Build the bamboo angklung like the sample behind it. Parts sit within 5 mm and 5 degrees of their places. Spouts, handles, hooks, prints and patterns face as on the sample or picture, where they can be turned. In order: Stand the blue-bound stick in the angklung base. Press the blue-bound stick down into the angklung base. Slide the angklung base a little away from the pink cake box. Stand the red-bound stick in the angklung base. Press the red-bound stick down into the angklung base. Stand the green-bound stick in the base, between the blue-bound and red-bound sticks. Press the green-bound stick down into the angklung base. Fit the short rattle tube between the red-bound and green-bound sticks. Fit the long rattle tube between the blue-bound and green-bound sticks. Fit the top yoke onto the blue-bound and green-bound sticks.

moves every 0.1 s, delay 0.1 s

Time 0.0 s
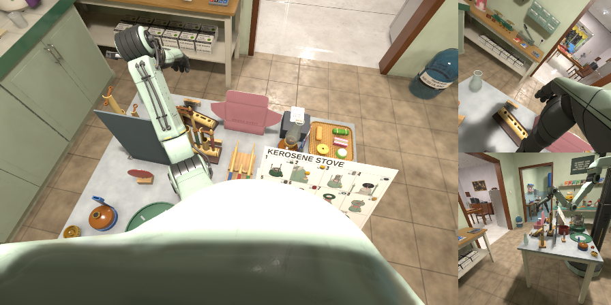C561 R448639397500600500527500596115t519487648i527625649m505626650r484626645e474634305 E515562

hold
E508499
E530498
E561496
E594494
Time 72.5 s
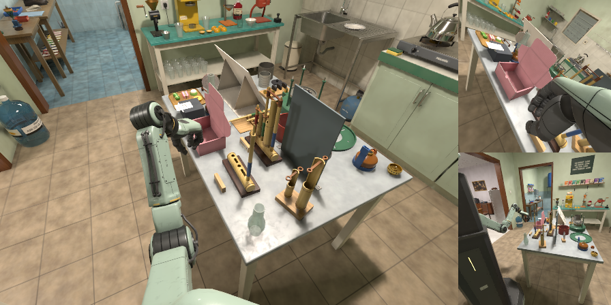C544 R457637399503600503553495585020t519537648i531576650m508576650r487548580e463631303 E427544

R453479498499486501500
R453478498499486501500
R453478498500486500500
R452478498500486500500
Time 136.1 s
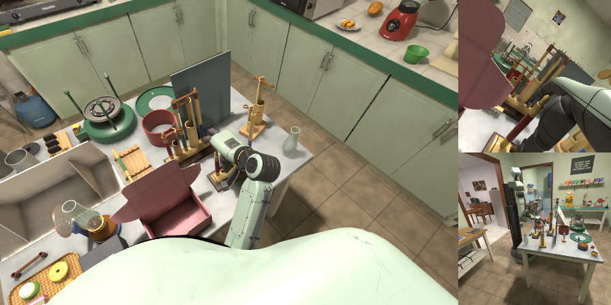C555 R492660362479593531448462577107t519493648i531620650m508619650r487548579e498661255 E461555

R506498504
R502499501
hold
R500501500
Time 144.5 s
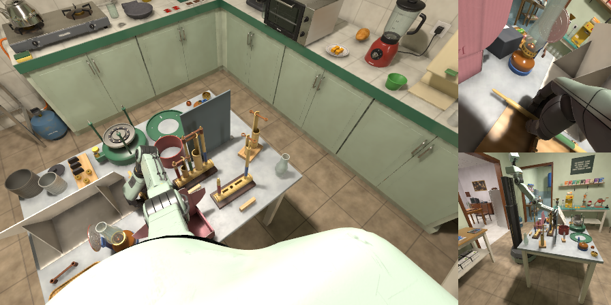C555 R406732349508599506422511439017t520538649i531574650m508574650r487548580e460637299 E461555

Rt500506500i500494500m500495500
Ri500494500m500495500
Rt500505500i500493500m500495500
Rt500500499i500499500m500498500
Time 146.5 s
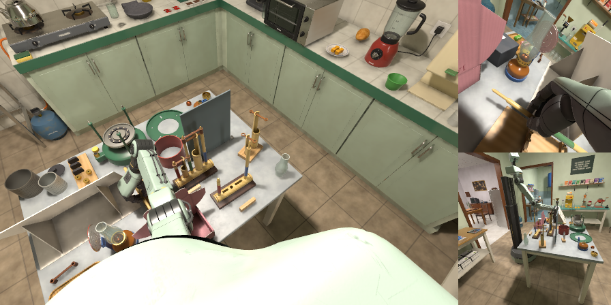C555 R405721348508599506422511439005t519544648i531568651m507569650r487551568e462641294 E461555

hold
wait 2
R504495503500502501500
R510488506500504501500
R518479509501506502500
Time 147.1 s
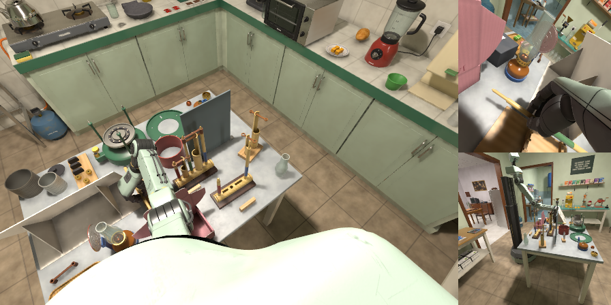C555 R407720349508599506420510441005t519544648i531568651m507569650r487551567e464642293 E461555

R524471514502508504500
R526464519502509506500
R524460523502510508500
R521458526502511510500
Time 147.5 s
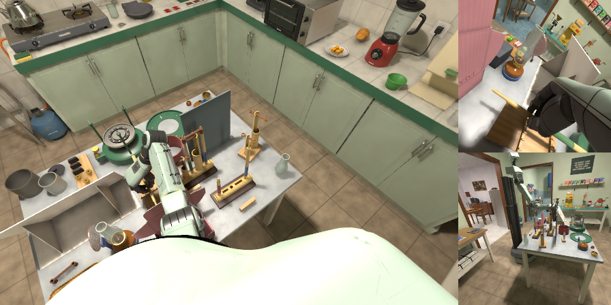C555 R416706356501600509413505451005t519544648i531568651m507569650r487551567e472646291 E461555

R519458527502511511500
R518457527503510512500
R517458527503510512500
R517458528503511512500
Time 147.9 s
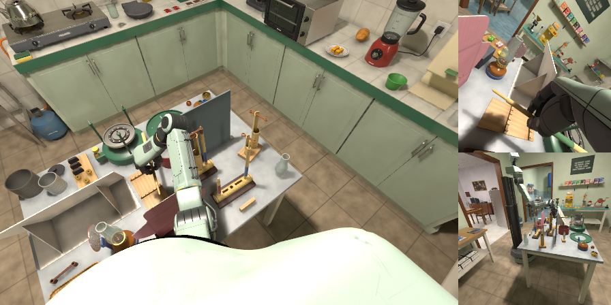C555 R424687368486598514406491466005t519544648i531568651m507569650r487551567e480646293 E461555

R517457529503511512500
R516458528503510512500
R516458527503510512500
R516458527503511512500
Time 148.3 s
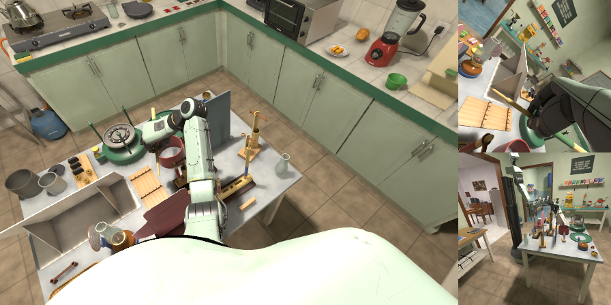C555 R430668380471593521405475480005t519544648i531568651m507569650r487551567e486644298 E461555

R517458527503511512500
R518459525503511513500t502524491i497485494m500488494
R519461523502512514500
R520466518499512514500
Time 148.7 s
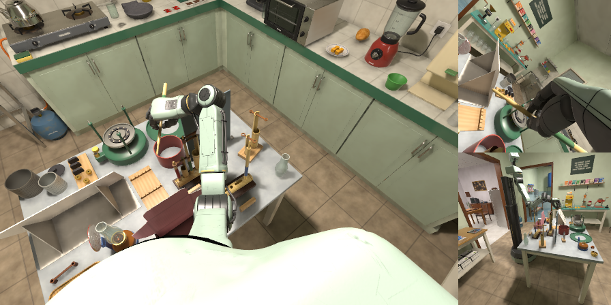C555 R438649392458585531410457495005t519544648i531568650m508569650r487551567e492642301 E461555

R521471512497511514500
R521477506496510514500
R521484501494510514500
R521490496492509514500
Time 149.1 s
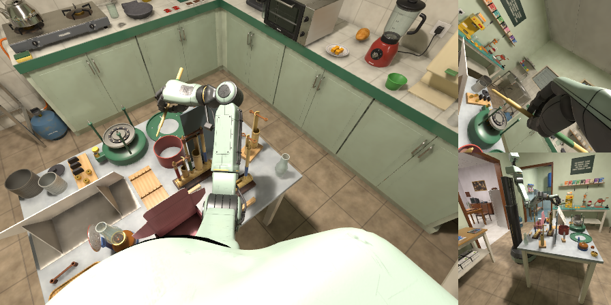C555 R446637397446577534421439512005t519544648i531568650m508569650r487551567e497643299 E461555

R521495492491508514500
R521499488490508514500
R520502485489507513500
R520503484489506513500
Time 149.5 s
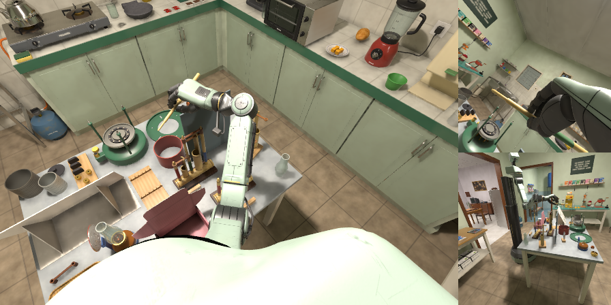C555 R455635393435569531438428531005t519544648i531568650m508569650r487551567e501649290 E461555

R520503484489506513500
R520503485489507513500
R520503485489507513500
R519503484489506513500
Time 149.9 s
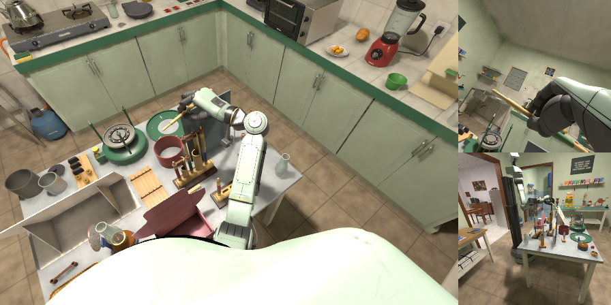C555 R464635386424560527458424549005t519544648i531568650m508569650r487551567e502654279 E461555

R520503484489506513500
R520503484489506513500
R520503484489506513500
R519504484489507513500
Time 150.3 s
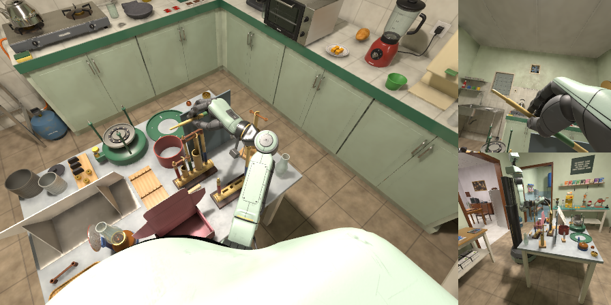C555 R473636379416548526478427565005t519544648i531568650m508569650r487551567e502657269 E461555

R519504484489507513500
R519503483489506513500
R519503484489506513500
R519505485489506513500
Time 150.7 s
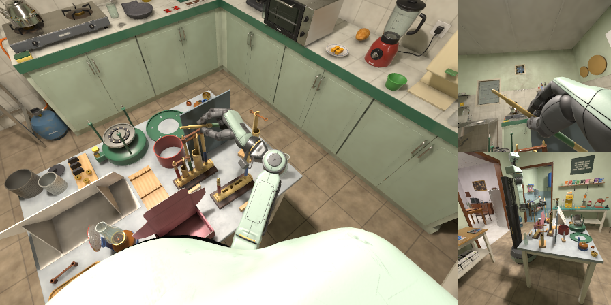C555 R481637372410535528500438578005t519544648i531568650m508569650r487551567e500660258 E461555

R519509485489506513500
R518513487489506512500
R518516488488506512500t504524491
R517521489488506513500
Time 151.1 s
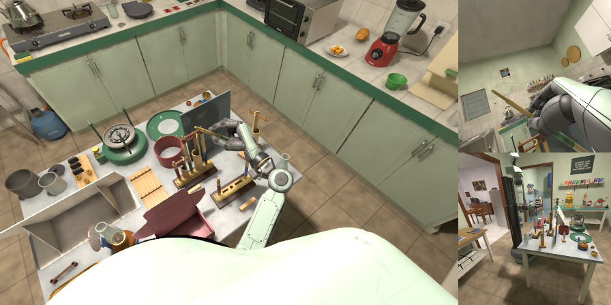C555 R489641366408522531518454587005t519544648i531568650m508569650r487551567e497662248 E461555

R516526491488506513500
R516530493488506512500
R516533494488505512500
R516536494487505512500
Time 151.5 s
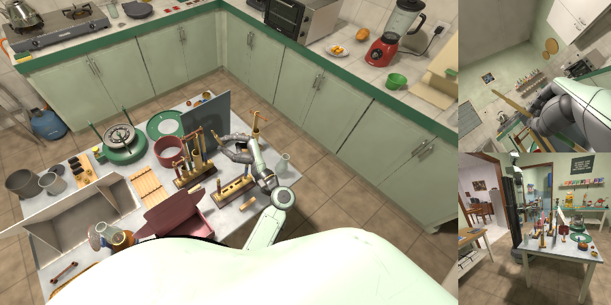C555 R497652362408510537534476591005t519544648i531568650m508569649r487551567e493662242 E461555

R514538495487505511500
R512538496490504509500
R509537497492503507500
R506530498495502504500
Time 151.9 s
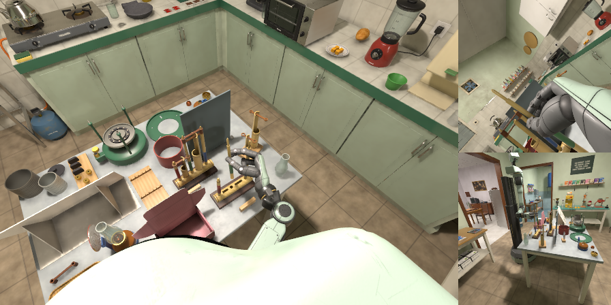C555 R503669360409501542542497591005t519544648i531568650m508569649r487551567e492662240 E461555

R502520499498501501500
R500510500
hold
hold
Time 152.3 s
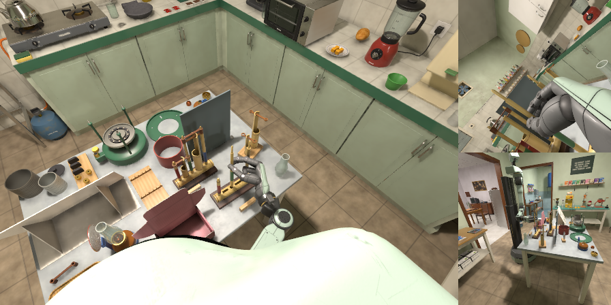C555 R504676360410500543543501590005t519544648i531568650m508569649r487551567e492662241 E461555

hold
hold
hold
hold
R499504500
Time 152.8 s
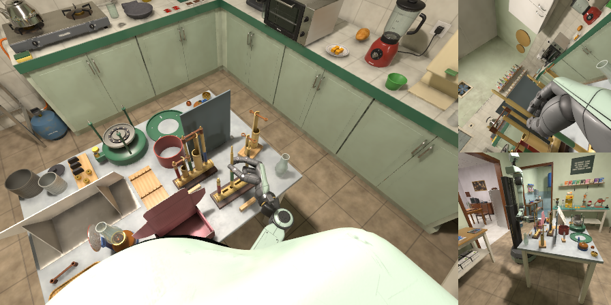C555 R504676360410501543543501590005t519544648i531568650m508569649r487551567e492662241 E461555

R499508501499500501500
R500509501
R500508500
R500507500
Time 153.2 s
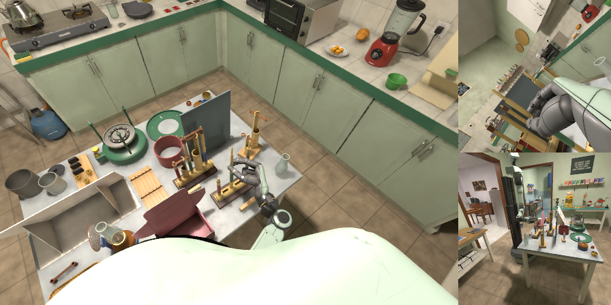C555 R504680360410500543543502590005t519544648i531568650m508569649r487551567e493662241 E461555

R500506500
R500505500
hold
hold
hold
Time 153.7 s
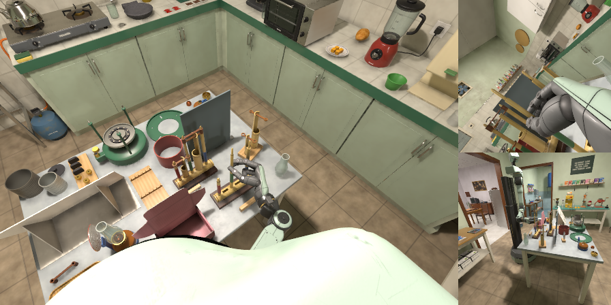C555 R504681360410500543543502590005t521544649i531568650m509569649r487551567e493662242 E461555

hold
hold
Rt501524491
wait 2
R499502500
R499500500t500518494i498489496m499491496
R499500500t500506498i499496499m500497499
Rt501500500i500501500m500501500
Rt501500500
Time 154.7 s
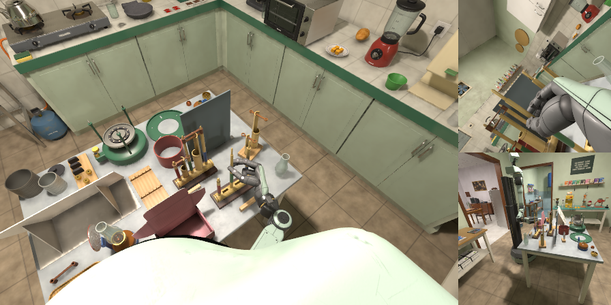C555 R504680360410500543543502590008t521542649i531569651m509570650r487551567e493662241 E461555

Rt501500500i500501500m500501500
Rt500499500i500501500
Rt500497500i500503500m500503500
Rt499493499i500507499m500507499r500499503
Rt499494500m500506500r500497507
Rt499497500i500503500m500503500r500497508
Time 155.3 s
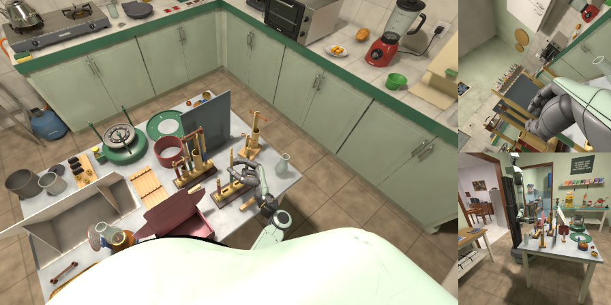C555 R504680360410500543543502590021t520536649i531576650m509576649r487550571e493662241 E461555

R501499499r500499507
R506500497r500500505
R513499494t500499500i500501500m499501500
R520494491501499498500t500495500i500505500m499504500r500500502
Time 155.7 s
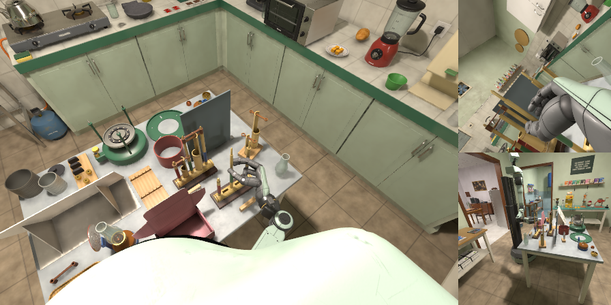C555 R507680359410500543543502590022t520536649i531576650m508577650r487548579e494662242 E461555

R523486489502497495500t500492500i500508500m500508500
R516476491504495491500t500490500i500510500m500510500
R507467496505493487500t500489500i500511500m500511500
R502463498506492485500t500489500i500511500m500511500
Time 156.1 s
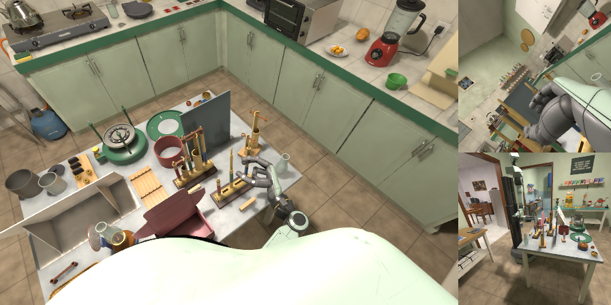C555 R513671355408510537537492593044t520525649i531588650m508588650r487548580e496662244 E461555

R501463498506492485500t500489500i500511500m500511500
R501466499506492486500t500489500i500511500m500510500
R501469501506491486500t500489500i500511500m500510500
R499475502507491486500t500489500i500510500m500511500
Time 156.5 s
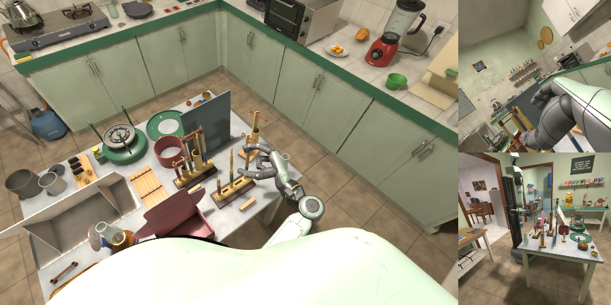C555 R514657354408529528521477595072t519511649i531602650m508602650r487548580e502661250 E461555

R497481504507492486500t500489500i500510500m500511500
R496487507507492486500t500489500i500510500m500511500
R495492509507491487500t500489500i500511499m500510500
R495496509507491487500m500507500
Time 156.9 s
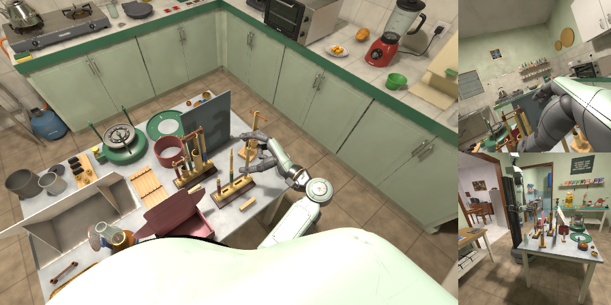C555 R512651357413545520503464593101t519496649i531616650m508616650r487548580e507660257 E461555

R495497510507492486500
R494498510507492486500
R494498509507492487500
R494497509507492486500
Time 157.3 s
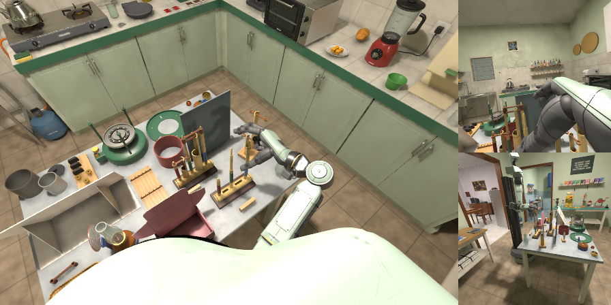C555 R510651361422561515483456588108t519493649i531620650m508620650r487548580e511657264 E461555

R494497509507492486500
R494498509506491486500
R494497509506492486500
R493497510507492487500
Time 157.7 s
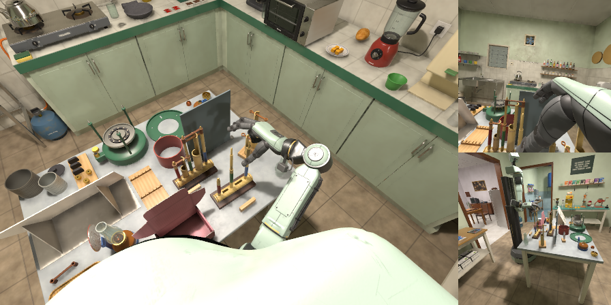C555 R508650365435575513462454580108t519493649i531620650m508620650r487548580e514655271 E461555

R493499509507492487500
R493503509507492486500
R493508509508492486500
R493518510508492486500
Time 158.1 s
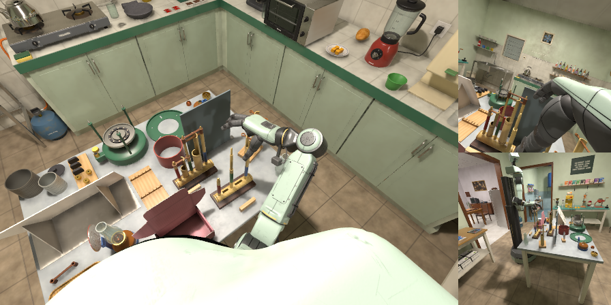C555 R506652369451586515443455568108t519493649i531620650m508620650r487548580e514653276 E461555

R493526510507492487500
R493531510507493488500
R493532509507495489500
R495526507505496492500
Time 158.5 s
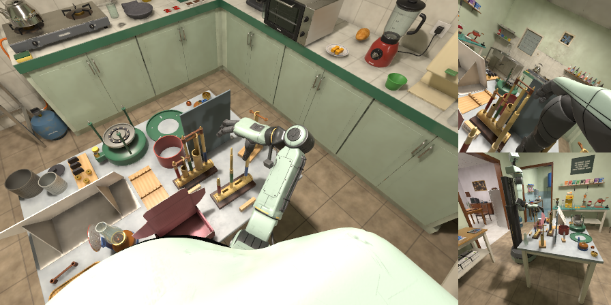C555 R503666373465592520428461557108t519493649i531620650m508620650r487548580e511653277 E461555

R497517504503497495500
R499509502502499497500
hold
hold
